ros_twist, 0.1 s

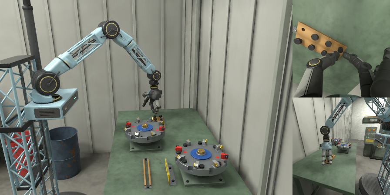R 701 375 925, 0 0 -100, -46 89 0, 8, tips 0 -17 176, 30 124 157, 0 14 178, -30 123 159. Base. Camera 631 -1371 1595, 0 95 -31, 100 -1 -3

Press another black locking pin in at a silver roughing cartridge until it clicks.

twist: {linear: {x: 0.000, y: 0.003, z: -0.056}, angular: {x: 0.00, y: 0.00, z: 0.00}}
gripper: {position: 0.009}
thumb: {thumb_x: 0.000, thumb_y: 0.000, thumb_z: 0.000}
index: {index_x: 0.000, index_y: 0.000, index_z: 0.000}
middle: {middle_x: 0.000, middle_y: 0.000, middle_z: 0.000}
ring: {ring_x: 0.000, ring_y: 0.000, ring_z: 0.000}
cmd_vel: {linear: {x: 0.000, y: 0.000}, angular: {z: 0.00}}
